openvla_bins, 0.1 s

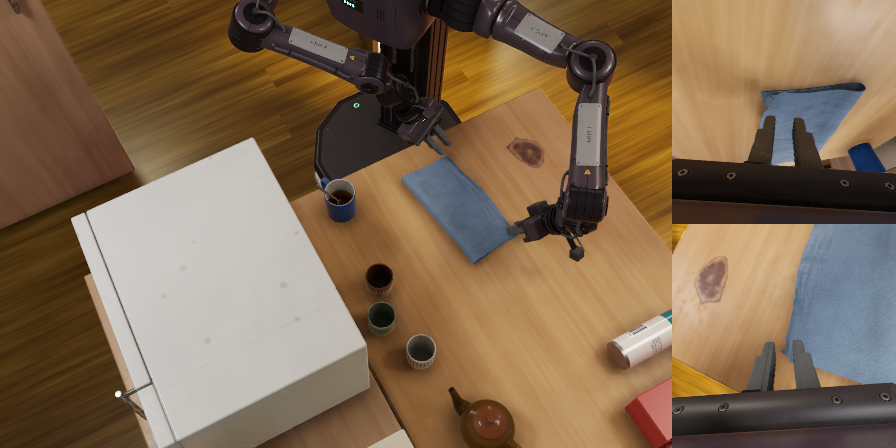R 262 -191 1849, 63 56 54, -58 80 -15, 18. L 417 9 1748, -44 13 89, -80 39 -46, 18. Camera 2353, -6 -46 -89

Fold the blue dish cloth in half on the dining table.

128 128 128 128 128 128 41 128 128 128 128 128 128 42
